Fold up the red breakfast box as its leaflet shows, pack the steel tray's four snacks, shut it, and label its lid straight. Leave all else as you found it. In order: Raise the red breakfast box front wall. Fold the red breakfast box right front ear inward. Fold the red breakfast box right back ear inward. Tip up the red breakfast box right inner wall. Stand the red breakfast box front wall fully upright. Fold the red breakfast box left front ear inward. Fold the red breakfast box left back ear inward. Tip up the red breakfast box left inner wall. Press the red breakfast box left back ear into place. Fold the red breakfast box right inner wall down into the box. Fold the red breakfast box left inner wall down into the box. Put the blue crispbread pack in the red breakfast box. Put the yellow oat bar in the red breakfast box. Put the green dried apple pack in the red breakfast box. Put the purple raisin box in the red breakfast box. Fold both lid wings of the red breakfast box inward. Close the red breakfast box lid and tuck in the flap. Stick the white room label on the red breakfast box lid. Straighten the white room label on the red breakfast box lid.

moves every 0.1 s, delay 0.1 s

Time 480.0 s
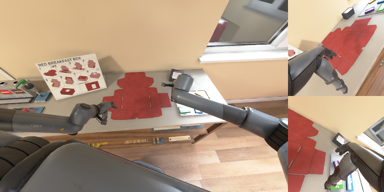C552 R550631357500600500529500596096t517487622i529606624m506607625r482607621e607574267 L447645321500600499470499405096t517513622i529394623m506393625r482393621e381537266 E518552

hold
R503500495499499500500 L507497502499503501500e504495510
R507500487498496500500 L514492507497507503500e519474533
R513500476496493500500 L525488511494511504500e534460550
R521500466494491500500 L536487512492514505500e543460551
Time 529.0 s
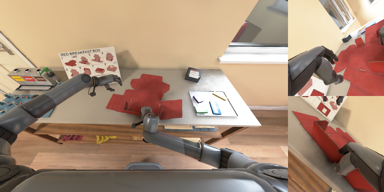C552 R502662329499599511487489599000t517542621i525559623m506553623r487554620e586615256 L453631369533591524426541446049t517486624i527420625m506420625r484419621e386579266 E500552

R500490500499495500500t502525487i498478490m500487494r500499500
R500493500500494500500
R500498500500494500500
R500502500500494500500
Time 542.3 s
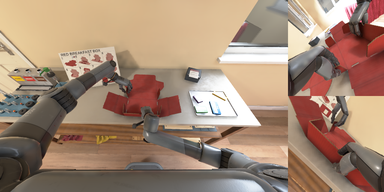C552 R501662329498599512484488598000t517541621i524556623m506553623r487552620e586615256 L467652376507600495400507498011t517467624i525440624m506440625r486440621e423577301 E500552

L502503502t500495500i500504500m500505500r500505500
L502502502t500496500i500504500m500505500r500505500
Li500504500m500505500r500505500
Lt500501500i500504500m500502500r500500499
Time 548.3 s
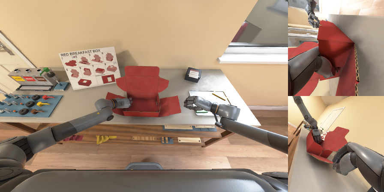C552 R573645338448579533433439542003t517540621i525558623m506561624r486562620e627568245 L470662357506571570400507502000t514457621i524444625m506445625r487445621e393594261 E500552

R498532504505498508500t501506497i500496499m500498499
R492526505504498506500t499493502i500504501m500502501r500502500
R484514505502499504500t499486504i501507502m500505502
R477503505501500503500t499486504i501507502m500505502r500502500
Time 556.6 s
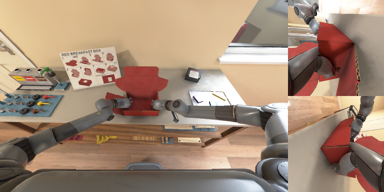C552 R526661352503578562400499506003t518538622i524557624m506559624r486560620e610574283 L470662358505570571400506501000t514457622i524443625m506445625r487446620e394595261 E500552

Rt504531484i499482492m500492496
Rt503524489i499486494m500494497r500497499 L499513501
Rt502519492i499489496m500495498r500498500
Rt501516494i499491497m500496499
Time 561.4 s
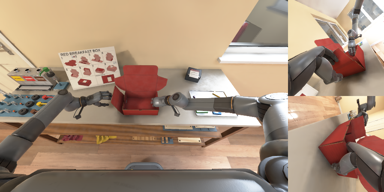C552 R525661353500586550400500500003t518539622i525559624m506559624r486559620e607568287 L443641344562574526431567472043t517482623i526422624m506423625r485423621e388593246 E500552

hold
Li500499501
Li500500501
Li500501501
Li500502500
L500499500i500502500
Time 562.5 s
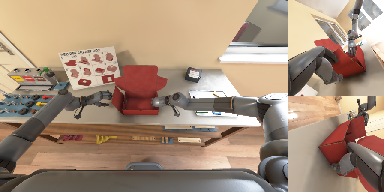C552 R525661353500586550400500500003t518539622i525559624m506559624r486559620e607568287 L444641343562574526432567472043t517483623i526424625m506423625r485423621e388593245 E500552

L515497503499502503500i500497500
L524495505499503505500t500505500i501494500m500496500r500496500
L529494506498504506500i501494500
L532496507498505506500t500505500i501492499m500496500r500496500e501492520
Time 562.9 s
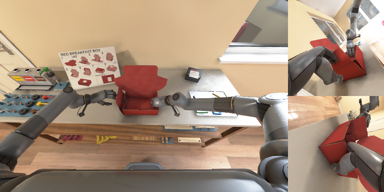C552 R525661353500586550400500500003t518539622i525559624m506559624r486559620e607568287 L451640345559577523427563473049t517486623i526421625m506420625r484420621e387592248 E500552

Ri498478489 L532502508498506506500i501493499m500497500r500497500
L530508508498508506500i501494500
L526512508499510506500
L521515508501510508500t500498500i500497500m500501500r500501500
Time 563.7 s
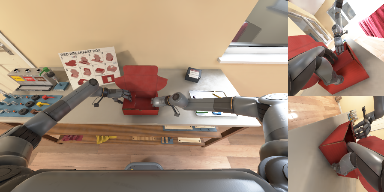C552 R526661353500586550400500500003t518539622i525558624m506559624r486559620e607568287 L469648350542590509410543493053t517487623i527416624m506419624r484418621e395591268 E500552

L503507503503503517500t501500500i500501500m500500501r500503500e498485514
L501506503503502517500t501494500i500502500m500501500r500504500
L500506502503501516500i500502500
L500509502503500514500
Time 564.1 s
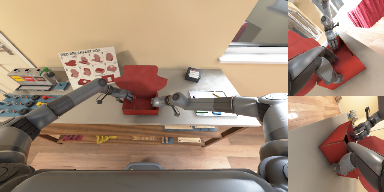C552 R525661353500586550400500500003t518539622i525559624m506559624r486559620e606568287 L469651352520597512402520499047t517484623i527420624m506420625r485423621e395585274 E500552

L500513503503500512500
L500516503502501509500t500496499i500504500m500504500r500504500
L500518502501501507500i500505500
L500518502500500505500
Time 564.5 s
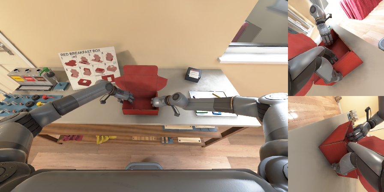C552 R525661353500586550400500500003t518539622i525559624m506559624r486559620e606568287 L469656352504599515400504501040t518479623i526422624m506422624r485425621e396584277 E500552

Rm500493498r500497499 L500518501499499503500t500497500i500504500m500503500r500503500
L499513501t500496500i500504500
L498507500499500501500t500495500m500503500
L497502500t500493499i500504500m500503500
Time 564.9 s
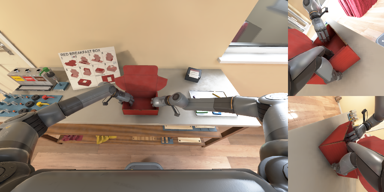C552 R525661353500586550400500500003t518539622i525559624m506559624r486559620e606568287 L469662353500599514400500500034t518477623i526426624m506426624r485429621e399586278 E500552

L497501500t500493499i500505500m500504500r500502500
L497500500t500492498i500506499m500504499
L497500500t501492498i500507499m500505499
L497500501t501491498i499507499m500505499r500502499
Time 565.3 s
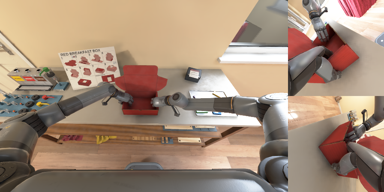C552 R525661353500586550400500500003t518540622i525559624m506559624r486560620e607568287 L467662353500599514400500500028t517472622i526428624m506428624r485430621e399586278 E500552

L497500501t501491498i499508499m500505499r500503499
L497499500t501490498i499508499m500505499
L496499500t501488497i499509498m500506498
L496499501t501487497i499510498m500507499
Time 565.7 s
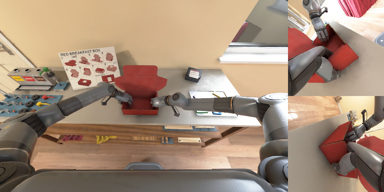C552 R525661352500586550400500500003t518540622i525559624m506560624r486560620e606568287 L467662353500599514400500500025t517471622i526429625m506429624r485430621e399586278 E500552

L496499501i499511497m500508498
L496499501t502486496i499512497
L496500501t502486496i499513497m500509498
L496500501t502485495i499513497m500509497r500503499
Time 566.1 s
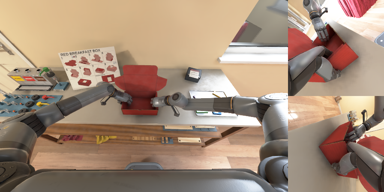C552 R525661352500586550400500500003t518540622i525559624m506560624r486560620e606568287 L466662353500599514400500500022t517468622i526430624m506430625r485431621e398586278 E500552

Lt502485495i499513497m500509497r500503500
Lt502484495i499513497r500503500
Lt502484495i499513497m500508498
Ri498476488 Lt502483494i499513496m500508498r500503499
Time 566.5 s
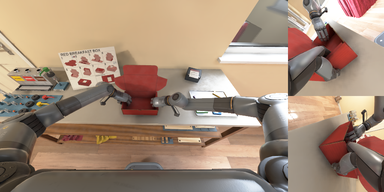C552 R525661352500586550400500500003t518540622i525559624m506560624r486560620e607568287 L465662353500599514400500500015t517465621i525434624m506433624r486433620e398585278 E500552

Lt503483494i499513496m500508498r500504499
Lt503482493i499513496m500508497r500502500
Lt503482493i499512496m500508498
Lt503482493i499511496m500507498r500501500
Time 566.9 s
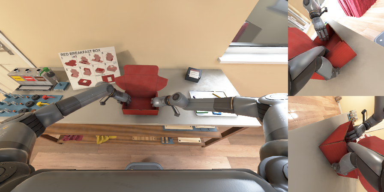C552 R525661353500586550400500500003t518540622i525559624m506560624r486560620e607568287 L465662353500599514400500500005t517460621i525440623m506439623r486437620e398585278 E500552

L502500500501500500500t503481492i499512496m500507498r500502500
L502501499506500500500t503479491i499513496m500508497
L501502499512500500500t503478490i499514495m500509497r500502500
L501502499516500500500t504476489i499515494r500503499
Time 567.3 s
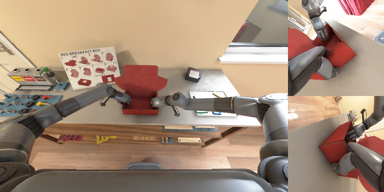C552 R525661353500586550400500500003t518540622i525559624m506560624r486560620e607568287 L465662353500598520400500500004t517460621i525441623m506439624r486438620e397586276 E500552

L502503498517500500500t504475488i499515494m500510496
L501503498518500500500t505473487i499516494m500511495r500503499
L501505498518500500500t505471486
L501507499518500500500
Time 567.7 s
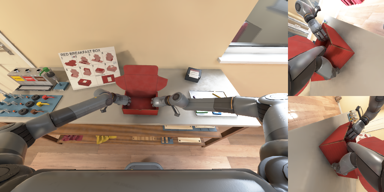C552 R526661353500586550400500500003t518540622i525559624m506560624r486560620e607568287 L465663353500592540400500500004t517461622i525442623m506441624r486439620e393587269 E500552

L500508499518500501500t506468483
L500509500517500501500
L499511500515501501500t505466482i499517493r500502500
R499502502499500500500 L499513500512501500500
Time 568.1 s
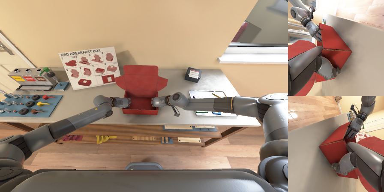C552 R525660353500586551400500500003t518540622i525559624m506559624r486559620e606569288 L466662354499579562400500499004t518463622i524444623m506442624r486440620e392593261 E500552

R499504502
Lt505465481r500503499
hold
hold
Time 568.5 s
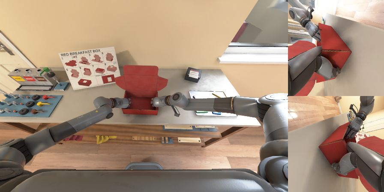C552 R525660353500586551400500500003t518540622i525559624m506559624r486559620e606568288 L466662354498577563400499499003t517463623i524444623m506443623r486441620e392595259 E500552

hold
Lt504470486i499512495m500506497r500502500
Lt503477490i499509496m500504498r500501500
Lt502481492i500506497m500503498
Lt501483494i500505498m500502499
Lt501485495i500504499
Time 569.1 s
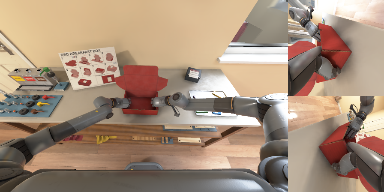C552 R525660353500586551400500500003t518540622i525559624m506560624r486559620e606568288 L466662354498577563400499499004t518464623i524444623m506443623r486442620e392595259 E500552

Lt501486495i500503499
Lt500487496m500501500
Lt500488496i500502499r500500501
hold
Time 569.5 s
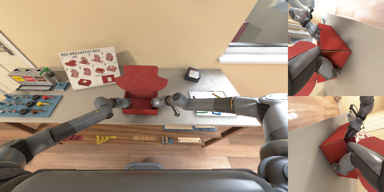C552 R525661353500586550400500500003t518540622i525559624m506560624r486560620e606569288 L466662354499577564400499499005t518465623i524444623m506442623r486442620e393595258 E500552

Lt500489497i500501500
R499501503 L497511500503502499500r500502499
R498501504499501500500 L497508502499503499500
R498501505500502500500 L497505504495503499500
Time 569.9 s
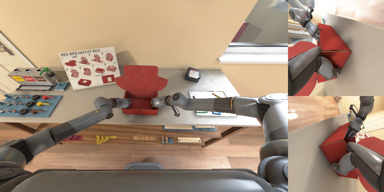C552 R525661353500587550400500500003t518540622i525559624m506560624r486560620e606569288 L466662354499577564400499499006t518465623i524443623m506442624r486442621e392594259 E500552

R497501505500502500500 L498502505491504499500r500500501
R497501504499502500500 L498499505490504499500
R498501503 L500498503493502499500t501490497
R499501503 L501498503496501499500i500503499r500502499
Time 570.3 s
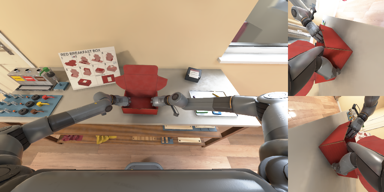C552 R525661354502587550400500503003t518540622i525559624m506560624r486560621e606568288 L465662355501585553400499503006t518464623i524442624m506442624r486442621e391586267 E500552

R499501507 L502499506r500503499
R500502512 L502499511
R500502516 L502500515r500502499
R500502517 L502500517
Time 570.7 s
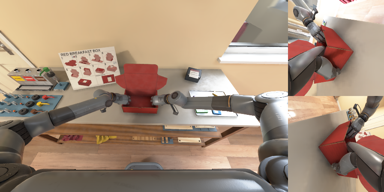C552 R525661357502587550400500503003t518540622i525559624m506560624r486560621e605569289 L465662358502586551400500504006t518465623i524443624m506442624r487443621e392584271 E500552

R500501518 L503500518
R500501516 L503500516r500501500
R500501514 L503500514t502490497
R499502509501501500500t502519491i499486494m500495498r500498500 L502500509501500500500
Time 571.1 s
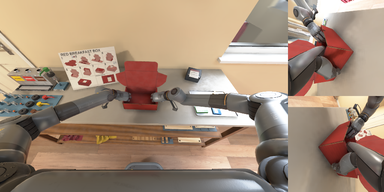C552 R525661364502587550400500503003t518540622i525559624m506560624r486560621e602571291 L466662365502586551400500504006t518465623i524443624m506442624r486443621e396585276 E500552

R499501504504501500500t500502500i500499500m500499500r500499500 L501498504504500500500
R499500499506500500500t500499500i500501500m500501500r500501500 L501498499506500500500t501495498i500502499m500500499
R500499498507500499500t500499500i500502500m500502500r500502500 L501499498507500499500t500499500i500501500m500501500r500501500
R500497498507500500500t500502499i500501500m500501500r500501500 L501497498506500499500t500501500i500499500m500499500r500499500e495500494
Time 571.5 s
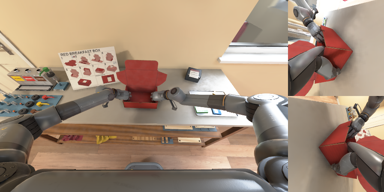C552 R525661366502584554400500504007t518537623i525559624m506560625r486560621e602573289 L466661367502584555400499504006t518465623i524443624m506442624r486442621e396585275 E500552

R500492498505500501500t500501499i500501500m500501500r500502500 L500493498505500499500t500501500i500498500m500498500r500498500
R500483495501500502500t500495499i500505500m500505500r500505500 L500485495502500498500i500499500m500499500
R501469492497500505500t500492500i501507500m500506500 L498473492497500496500t500501500i500498500m500498500r500498500
R501460490494500506500t499491501 L497463490494500494500t499504499i500495500m500495500r500495500
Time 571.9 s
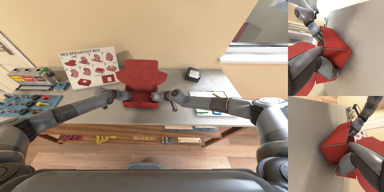C552 R525658365501580560400499504009t518536623i525561624m506561624r486562621e605572287 L466659366503580560400501504010t518467624i525441624m506441624r486441621e394584272 E500552

R502457489493501507500t499493501m500503500r500503500 L498458489493500494500t499507500i501493501m500493501r499492500
R503463487492503506500t499494501i500503500m500504500r500505500 L497462487492498495500t499505500m500495501r499494500
R507474484490508503500 L496471485490493496500t499506501i501493501m500494501r499493500
R510486482489512501500t500495500i500504500m500505500r500505500 L494483482489489498500m500495500
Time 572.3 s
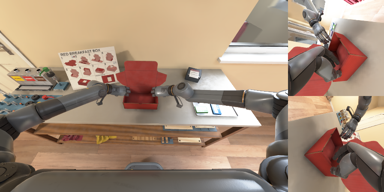C552 R526640359494585552401489507026t517526623i525568624m506568624r486568621e611559285 L465641361509585552401510502021t517472623i525435624m506435624r486434621e387575270 E500552

R512494481489514500500t500496500i500504500 L492492481490487500500t500505500i501495500m500494500r500495500
R512498481489515499500t500496500i500504500m500504500r500504500 L492497481490485502500t500503500i500498500m500497500r500498500
R512498482489515498500t500496500i500504500m500503500r500503500 L492499481490485502500t500505500i500496500m500496500r500496500
R513499482489515498500t500496500i500504500m500504500r500504500 L492499482491484501500t500503500
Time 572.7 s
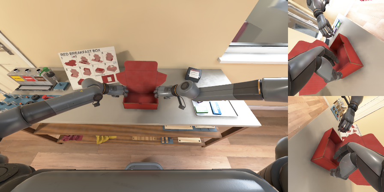C552 R531636351503593537404492528035t517521623i526573625m506573624r485573621e611542286 L462637352501592539402509482032t517477624i526429625m506429625r485429621e383571265 E500552

R514499481489515498500t500495500i500504500m500504500r500504500 L492499482491484501500t500505500i501495500m500495500r500495500
R514499481489515498500i500504500m500504500r500504500e485466504 L492499482490485502500t500503500i500497500m500497500r500497500
R513499482489515498500t500495500i500504500m500504500r500504500e485469503 L493499481490485502500t500505500i500495500m500495500r500495500
R513499483489516498500i500504500m500504500r500504500e493480498 L492500481490484502500i500497500m500497500r500497500
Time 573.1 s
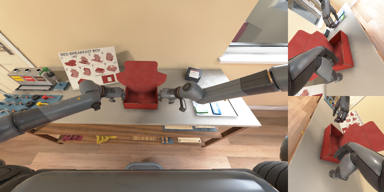C552 R537636342512597520413500549045t516516623i526577625m506578625r485578621e606527287 L458636344491596525409503459041t517482624i526425625m506424625r485424621e381571260 E500552

R513500482489516498500t500495500i500504500m500504500r500504500e503490492 L492500482490485502500t500505500i500495500m500495500r500495500
R514500480489515498500i500503500m500503500r500504500e507494490 L492499482490485502500i500497500m500498500r500498500
R515500480489515498500t500495500i500504500m500504500r500505500e507495490 L493499481490485501500t500505500i500495500m500495500r500495500
R514499481489515498500e506495490 L492500482490485501500m500497500r500497500
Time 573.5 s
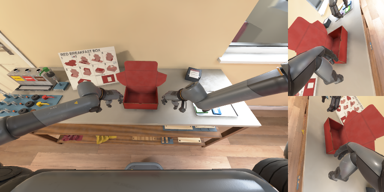C552 R543636334517599501427512567054t516511623i527582625m506582624r484582621e606521285 L455636335485599508421493440050t517486624i527420625m506420625r484420621e380570256 E500552

R513500481489515498500t500495500i500505500m500505500r500505500e505495491 L491500482490485502500t500505500i500495500m500495500r500495500
R513500483489515498500r500503500e504496492 L491500482490485502500
R512499485490513498500t500496500i500505500m500505500r500504500e504496493 L492500482490485502500t500505500i500496500m500495500r500495500
R509500488493510499500 L492500482491486502500i500496500
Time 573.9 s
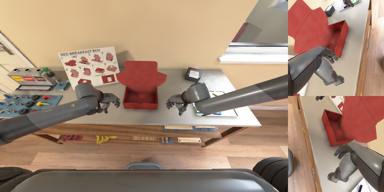C552 R548635326517597483441524578063t516507623i527586625m506586625r484587621e609519280 L451636328483598492434483427058t517491624i527416625m506416625r484416621e378568254 E500552

R504500494 L492499484491487502500t500504500i500496500m500496500r500496500
L494500488493490501500
L497500494
L499500499499499500500
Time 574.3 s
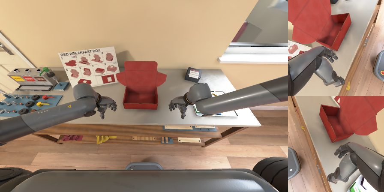C552 R551635322516595474451531582069t516504623i527590625m506590624r484590621e610519279 L448636320484595474452470418068t517495624i527411625m506411625r484411622e377566252 E500552

hold
hold
hold
hold
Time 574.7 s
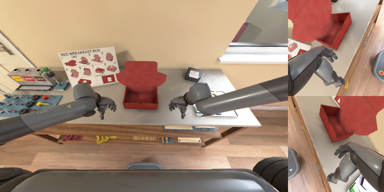C552 R551635322516595474451531582069t516504623i527590625m506590624r484590621e610519279 L447636319485595473453469417069t517496624i527410625m506410625r484410621e377566252 E500552

R501499498
R501498497
hold
hold
hold
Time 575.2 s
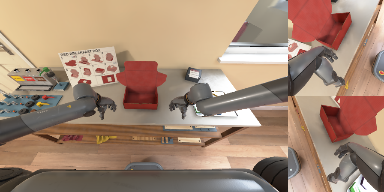C552 R552635321516595474451531582069t516504623i527590625m506590624r484590621e610518278 L447636319485595473453469417069t517496624i527410625m506410625r484410621e377566252 E500552

hold
R500500501
R501501504500499499500e501502501 L500500499
R502501508501497498500e501505502
R504502512502495497500e501506503
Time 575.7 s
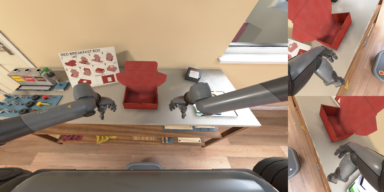C552 R552635322516595474451531581069t516504623i527590625m506590624r484590621e610519278 L448636319485595473453469417069t517496624i527410625m506410625r484410621e377566252 E500552

R505502516503494497500e500508504
R506502521503493496500e502511504
R507502524503492495500e502513505
R508502526503490495500e502515505
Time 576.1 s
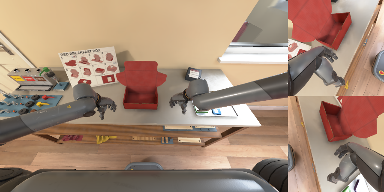C552 R554636330524595480445531577069t516504623i527590625m506590624r484590621e611522280 L447636319485595473453469417069t517496624i527410625m506410625r484410621e377566252 E500552

R510502529503489494500e503518505
R511501530503489494500e503518504
R513501531503489495500e504521503
R515501531502488495500e504524503
